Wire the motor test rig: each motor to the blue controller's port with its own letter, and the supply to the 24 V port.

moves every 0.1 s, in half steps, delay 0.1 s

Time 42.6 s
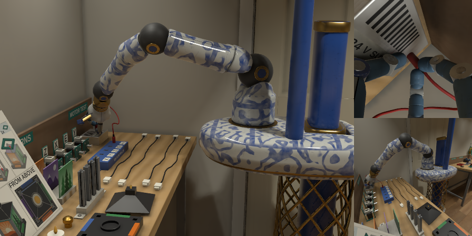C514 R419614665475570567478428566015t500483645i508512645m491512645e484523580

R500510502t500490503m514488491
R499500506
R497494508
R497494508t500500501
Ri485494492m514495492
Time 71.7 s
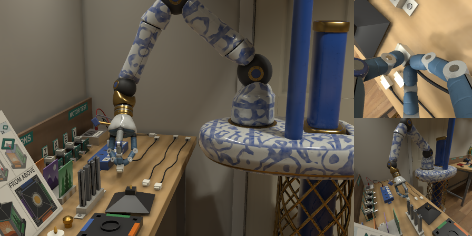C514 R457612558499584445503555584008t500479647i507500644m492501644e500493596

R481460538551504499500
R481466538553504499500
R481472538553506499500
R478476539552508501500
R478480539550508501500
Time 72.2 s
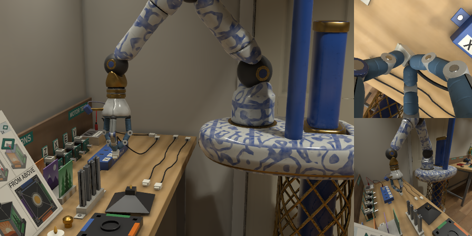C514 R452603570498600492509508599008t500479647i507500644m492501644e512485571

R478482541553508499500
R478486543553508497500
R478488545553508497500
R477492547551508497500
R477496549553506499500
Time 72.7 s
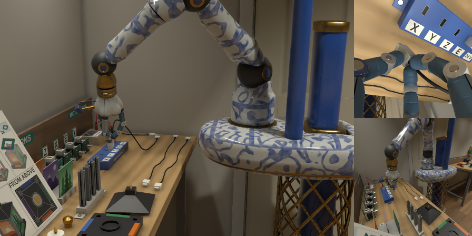C514 R447599582500595532516468593008t500479647i507500644m492501644e513491556

R474500553553506499500
R472504557549506497500
R471512563545506494500
R473522561534502491500
R480528556518500486500
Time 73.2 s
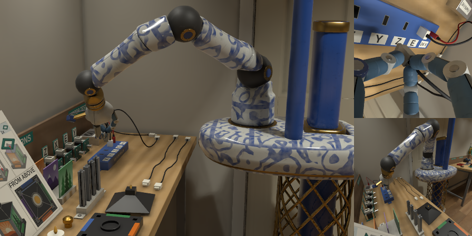C514 R440599598506573569518432571008t500479647i507500644m492501644e506511542

R488532545508500489500
R492532531501500494500
R496526516
R501520508
R501510504
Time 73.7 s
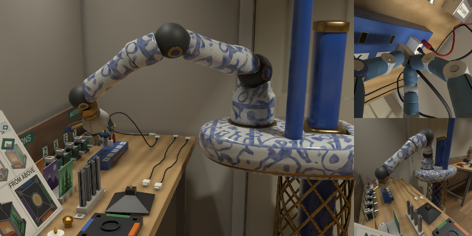C514 R437607607511568572514427567008t500479647i507500644m492501644e497522545

hold
hold
hold
hold
hold
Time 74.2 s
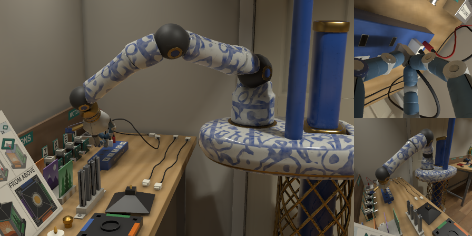C514 R437608607511568572514427567008t500479647i507500644m492501644e497522545

hold
R500502502494502503500
R499506504489504507500
R499506504491502505500
R500506500
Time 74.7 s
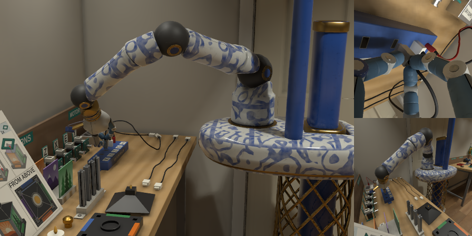C514 R437609608510572568517431571008t500479647i507500644m492501644e497520547

hold
R500504500
R500504502
R500506500
R500506500
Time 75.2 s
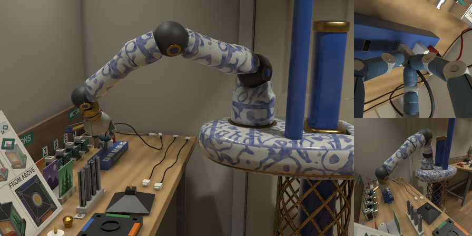C514 R437610607510573568517431571008t500479647i507500644m492501644e496521547

R500506500
R500506500
hold
hold
R500502502
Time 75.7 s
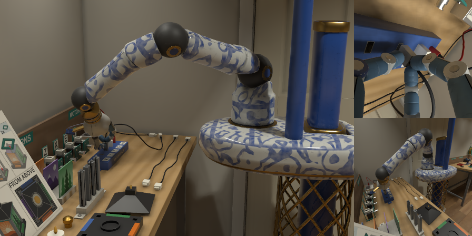C514 R437611607510573568517431571008t500479647i507501644m492502644e496522547

R500504502
R500508500
R500512498
R498516498
R498520498
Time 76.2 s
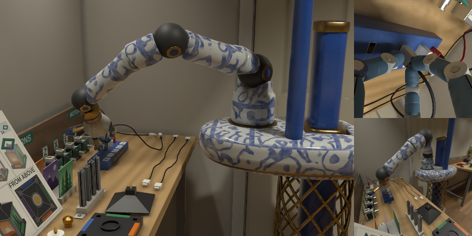C514 R437612607510572568517431571009t500479647i507503644m492504645e496522547

R499522496
R499522496
R500526498i487494492m512493493
R500526498m512492493
R500526500i487491492
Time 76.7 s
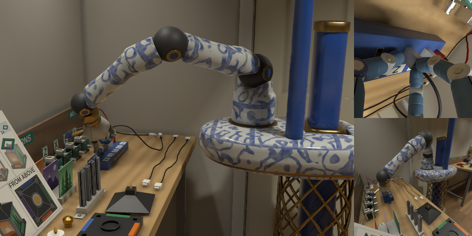C514 R437614606510572569517431570014t500479647i507509645m493510645e496524546

R501522504
R501510506
R503498510
R503492510
R501488506i488494493m512494494
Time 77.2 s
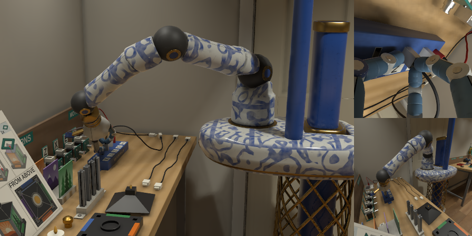C514 R437613606510572569517431570010t500479647i506505644m492506645e496524546

R501490504i488498494m511498494
Ri488501495m513500494
Rm515501493
Ri488501494m516500492
Rt500502500i507507502m498504500
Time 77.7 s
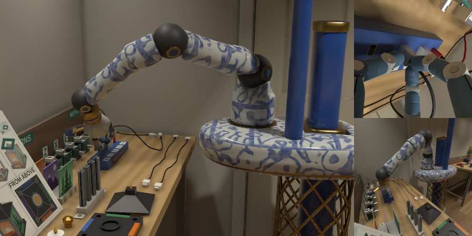C514 R437612607510573568517432571007t500479646i506502644m493503645e496522547

R500496498t500499500i516512503m485511502
R499494496i519513503m483512502
R499492494i511506502m484510502
R499488492i502501500m496502501
R502478488i498498500m502498500
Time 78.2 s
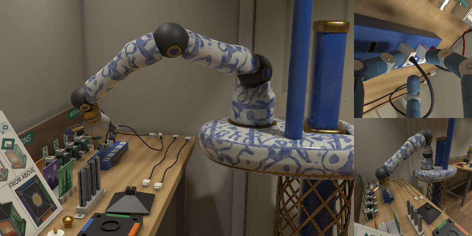C514 R437610606510573568517431571033t500478646i522513647m477514647e497521546

R504468482498500500500
R510454475494500501500
R517440468488500502500i499499500
R530432462475500503500
R538430459461500505500
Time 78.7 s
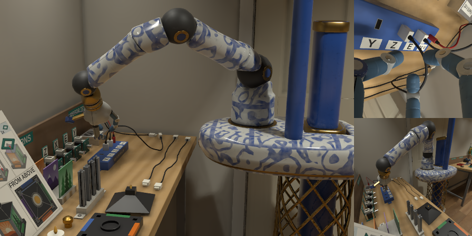C514 R439599599509578563517437576029t500478646i520511647m480511646e502512546

R544438460455500506500
R548450460453500506500
R550464461449500505500
R554476461449500507500
R554490461449500507500
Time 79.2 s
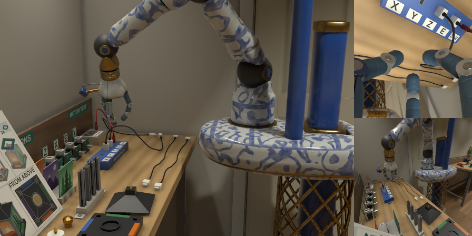C514 R453586586502598520519480596028t500478646i519511647m480511646e520481564

R554502461449498507500
R552512463447498507500
R551522465447500507500
R547534466447500507500
R543542468449498507500
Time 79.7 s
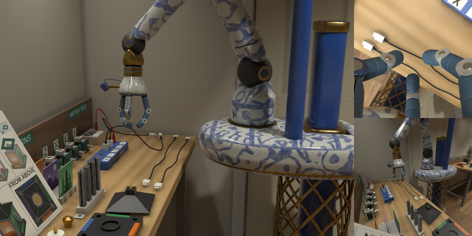C514 R467590575495596474517527595028t500478646i519511647m480511646e527473581

R541552467449498507500
R539560469450500509500
R534572470450500509500e416554549
R530580472454500508500
R522578473469502506500
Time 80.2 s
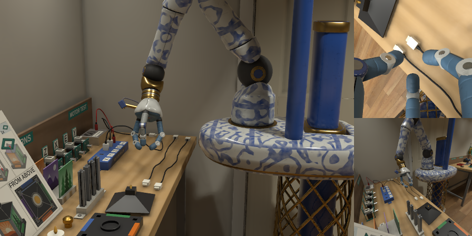C514 R477607565490576435512565575028t500478646i519511647m480511646e510484593

R515570476483502504500
R509554481
R502536486
R501518492
R502506498
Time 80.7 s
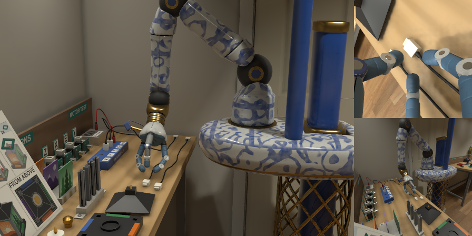C514 R479619560489570430511571569028t500478646i519511647m480511646e499495597

hold
hold
R499502494t500502500i497499500m502499500
R498508486500502500500t500505500i495497500m504498500
R497514479500504500500
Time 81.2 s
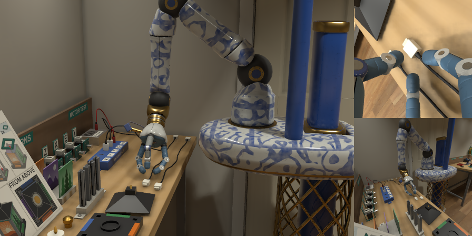C514 R479620560488570430512571570026t500479646i518510647m481511647e498496597

R499518480t500505500i496498500m504498500
R500518486500502500500t500503499i495497498m504497498
R499516494t500511494i485491491m515491492
R499514496t500502499i497498498m502498499
R500512498t500507497i491495495m508495496
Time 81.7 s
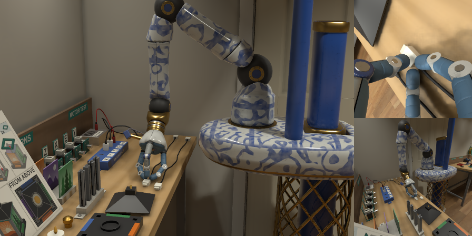C514 R478625556487570430513571569002t500490643i507503642m492504643e495500595

R500512498i495498498m505498498
R500512498i494497497m506498497
R500508500t500494504i508506505m494506505
Rt500493504i510508506m493507506
Rt500493504i511509506m492509506
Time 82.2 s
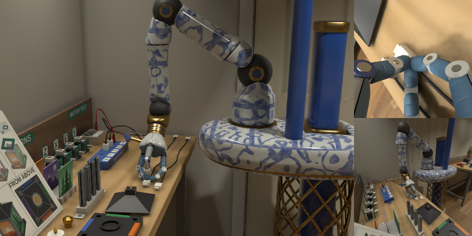C514 R478626556487570430513571569004t500488645i508503644m491503644e494502595

Rt500495502i510510505m492509505
Rt500497501i511510505m491510505
Rt500499499i508509505m494508504
Rt500497499i482493490m518494490
hold
Rm516494491
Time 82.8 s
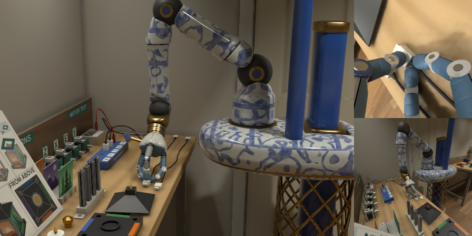C514 R478627556487570430513571569007t500481647i507501643m493501643e493502595

Ri485498493m513499494
hold
Ri486498493
hold
Rm513500494
Ri486497493
hold
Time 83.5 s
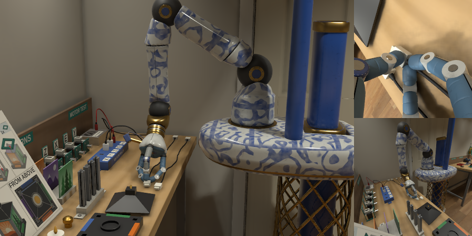C514 R478627556487570430513571569007t500479647i507499643m493499643e493502595

hold
R500494500
R500486500
R498474502
R493462505504500501500
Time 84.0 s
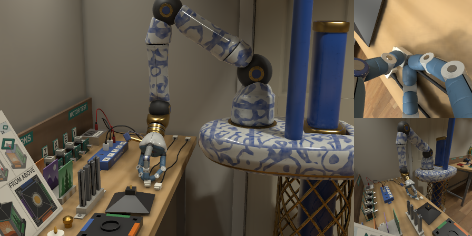C514 R478625556487571430513571569007t500479647i506499644m492499644e495499595

R487454508514500498500
R482450512527502496500
R477448517537504495500
R473450522545504494500
R466456526549504495500
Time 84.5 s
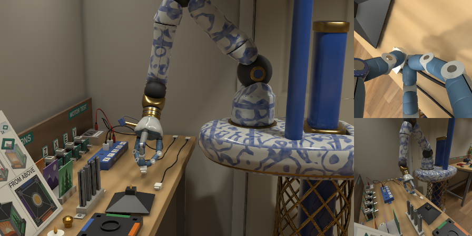C514 R474613559488584447516554583007t500479647i506499644m492499644e512483586

R462462525551504495500
R462468525551506495500
R462472525551506495500
R464476525553504495500e523520394
R464480527553504495500e516534387
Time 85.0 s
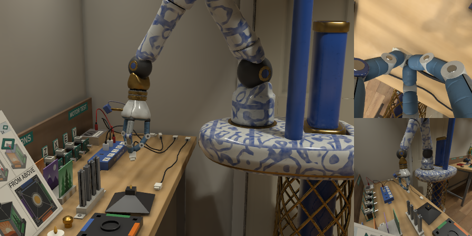C514 R465604567490598485522517596007t500479647i506499644m492499644e521479570

R462484527553504495500
R462486529553504495500
R459488531553506497500
R459490533553506495500
R459494533553504495500
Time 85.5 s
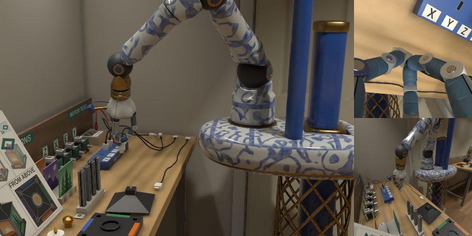C514 R455599575495595531526471592006t500479647i505498644m493499644e523492543

R457496534553504495500
R452500538551504495500
R449506545547504496500
R451514548535502497500
R457520547522500499500
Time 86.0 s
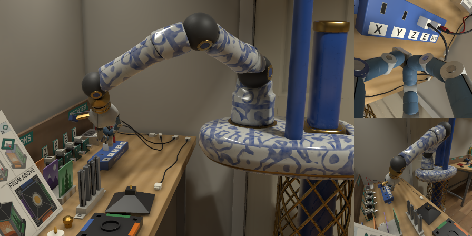C514 R441598587501569573528430566006t500479647i505498644m493499644e512522529

R469526536510500499500
R480530528
R492526517
R499518510
R499510504
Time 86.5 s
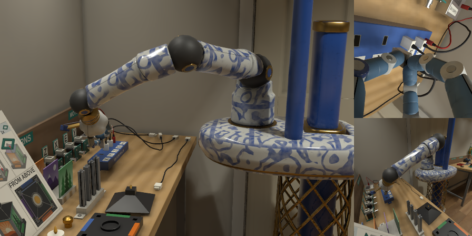C514 R435604595502563577527425560006t500479647i505498644m493499644e506530532

hold
hold
hold
hold
R502504500497498508500
R504508503494496513500
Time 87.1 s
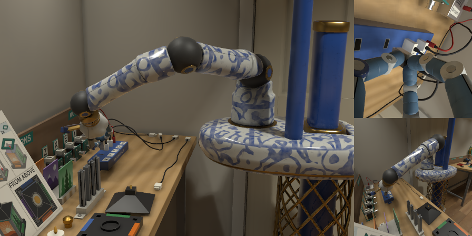C514 R435606595502563577527425561006t500479647i505498644m493499644e505530532

R503510505492496515500
R501510504492496513500
R502506502495498509500
R502500500
hold
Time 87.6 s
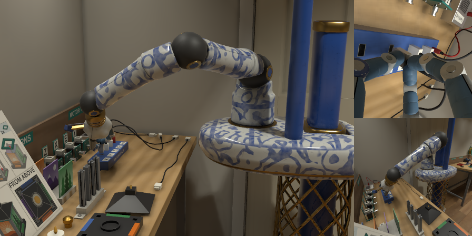C514 R436608596492568573534433566006t500479647i505498644m493499644e509527529

hold
R500502502
R500506502
R498506502
R500506502
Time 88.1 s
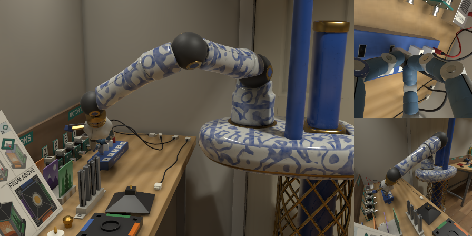C514 R435609596492568573534433566006t500479647i505498644m493499644e508528530

R500506500
R500506500
R500506500
R502508500
hold
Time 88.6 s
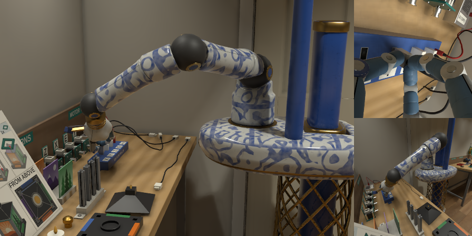C514 R435610596492568573534433566006t500479647i505499644m493500644e508529530

hold
hold
R500508500i487496492
R500514498498500500500
R500518498496500499500
R500522498494500499500i486494491m511496493
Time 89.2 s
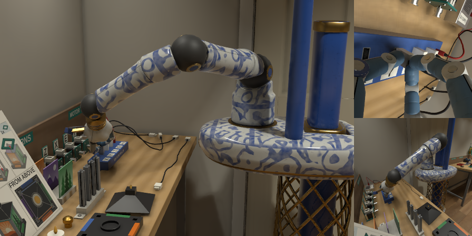C514 R435611596492568573534433566007t500479647i507502645m494503644e508529530

R498524498494500499500
R499526496494500499500
R501526496
R502524500
R502524500
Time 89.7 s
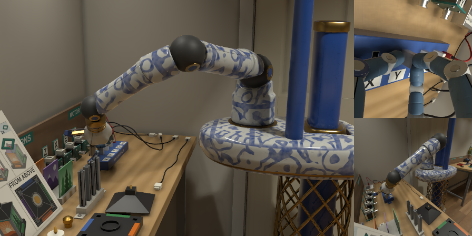C514 R435614595492570571534435568010t500479647i510503646m497508643e507529530

R502520502
R501510506
R501498508
R501490508
R501486506
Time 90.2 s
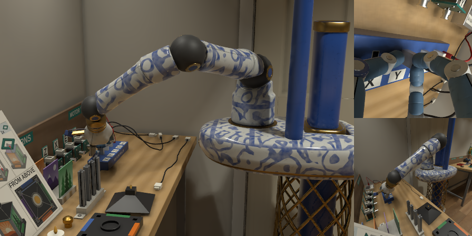C514 R435613595492570571534435568009t500479647i509501645m497506643e508529530

Ri485499492m510496494
Ri490503496m511498494
Ri492502496m509495494
hold
hold
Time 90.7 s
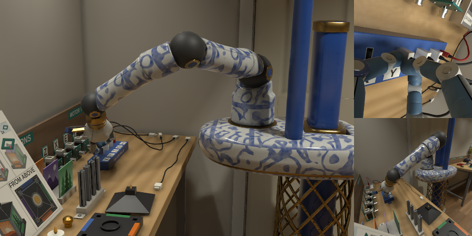C514 R435612596492571570534435569007t500479647i498492638m497505643e508527531

hold
R500500500
Rt500505500i506507506m499499500
R500498500t500499500i527518513m480509505
R500496498m476511505
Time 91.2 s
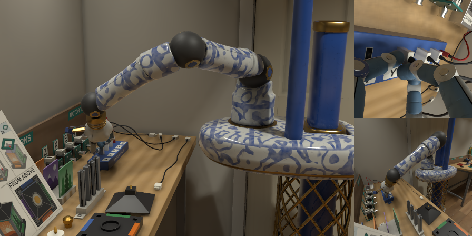C514 R436612596492571570534435569006t500481647i494492635m497504643e508527531

R501494496i522516509
R501490492i510509503m494502501
R502480488i503504501m502499500
R506472485m505498499
R513458478496500499500
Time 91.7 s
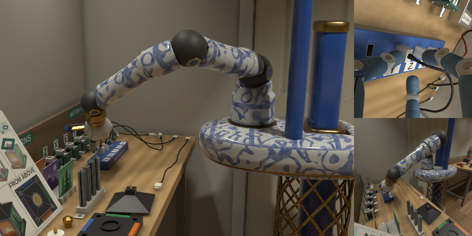C514 R436609594492571570534435569031t500478647i519511647m477512647e509525530

R522442471492500501500
R535432465480498501500
R548430462465494501500
R556438463456494500500
R559448466452494499500
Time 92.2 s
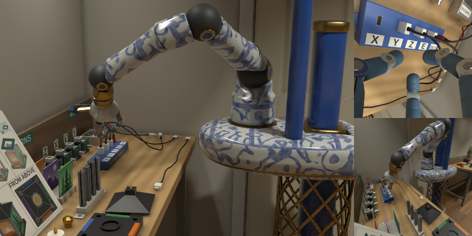C514 R443594586489580559532447578029t500478647i520511647m481511646e519506533

R559462466449494501500
R563474466447492501500
R563488468449492501500
R561498468449494501500
R563508468447494501500
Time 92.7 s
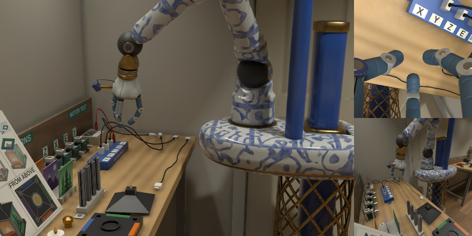C514 R461586575485598512525492596028t500478647i520511647m481511646e536474562

R561518470445492500500
R559528470445492500500
R554538471447492501500
R552548473449494501500
R548556474447494501500e419532517
